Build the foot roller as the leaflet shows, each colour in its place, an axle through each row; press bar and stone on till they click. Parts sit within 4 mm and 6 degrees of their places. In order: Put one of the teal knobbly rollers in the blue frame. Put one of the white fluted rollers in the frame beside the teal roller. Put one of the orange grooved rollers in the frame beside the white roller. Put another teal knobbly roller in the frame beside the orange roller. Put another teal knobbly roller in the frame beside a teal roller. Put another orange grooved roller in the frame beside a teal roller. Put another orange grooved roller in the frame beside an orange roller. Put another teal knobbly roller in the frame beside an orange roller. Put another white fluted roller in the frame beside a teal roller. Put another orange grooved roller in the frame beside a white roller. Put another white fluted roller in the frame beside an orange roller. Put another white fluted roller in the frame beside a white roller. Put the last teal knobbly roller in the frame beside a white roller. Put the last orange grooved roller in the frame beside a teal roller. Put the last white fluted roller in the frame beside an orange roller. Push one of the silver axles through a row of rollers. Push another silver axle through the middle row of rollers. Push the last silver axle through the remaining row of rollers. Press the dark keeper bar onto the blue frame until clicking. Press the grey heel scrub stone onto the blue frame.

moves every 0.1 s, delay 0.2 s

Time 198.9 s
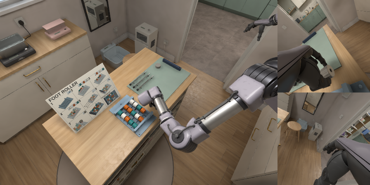C555 R706660492500600500463500593096t515488623i526605624m505606625r484606622l460602603e774573424 L522728384495600505445501417019t515477624i522432626m505455564r488457557l472460552e543647297

L483505478503500503500
L489503487
L496501495
hold
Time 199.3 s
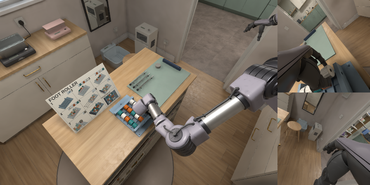C555 R706660492500600500463500593096t515488623i526605624m505606625r484606622l460602603e773573424 L515730375491599509445502417018t515477624i522432626m505456566r488458559l472461553e539639294

hold
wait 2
L501501500
hold
hold
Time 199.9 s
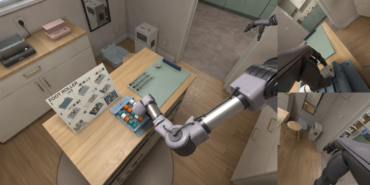C555 R706660492500600500463500593096t515488623i526605624m505606625r484606622l460602603e773573424 L515730375491599509445502417018t515477624i522432626m505456566r488458559l472461553e539639294

hold
L499502501501501501500
L498504500502502502500
L500506499
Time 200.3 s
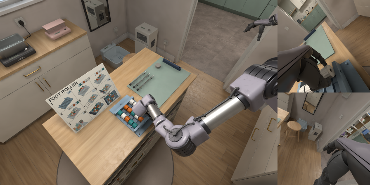C555 R706660492500600500463500593096t515488623i526605624m505606625r484606622l460602603e773573424 L514730375490599510444502417018t515477624i522432626m505456566r488458559l472461553e539639294

L502507497
L503510498
L501511499
L500512500
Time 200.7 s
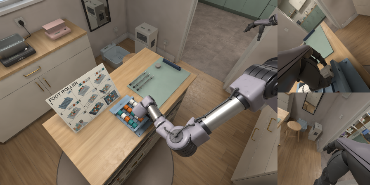C555 R706660492500600500463500593096t515488623i526605624m505606625r484606622l460602603e773573424 L515733375489599511443503418018t515477624i522432626m505456566r488458559l472461553e541642294

L499511501
L500508501
L500502501
L500500499500500501500
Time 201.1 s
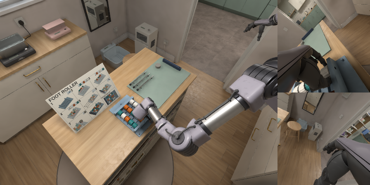C555 R706660492500600500463500593096t515488623i526605624m505606625r484606622l460602603e773573424 L515737375489599511443503418018t515477624i522432626m505456566r488458559l472461553e544648296

Lt500494499
L500500500l500500501
Lm500500501
Lt501494499
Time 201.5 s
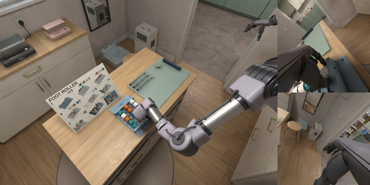C555 R706660492500600500463500593096t515488623i526605624m505606625r484606622l460602603e773573424 L515737375489599511443502418018t514477624i522432626m505456566r488458559l472461553e544647295

hold
L499500501
hold
hold
hold
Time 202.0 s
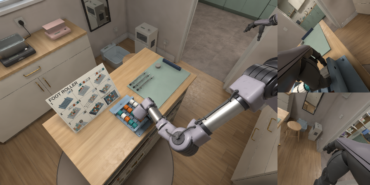C555 R706660492500600500463500593096t515488623i526605624m505606625r484606622l460602603e773573424 L515737375489599511443502418018t515477624i522432626m505456567r488458559l472461554e544648296

Lt501497499i500503499
Lt500501500i500501500
Li500499500
hold
Lt500501500i500499500
Li500498500
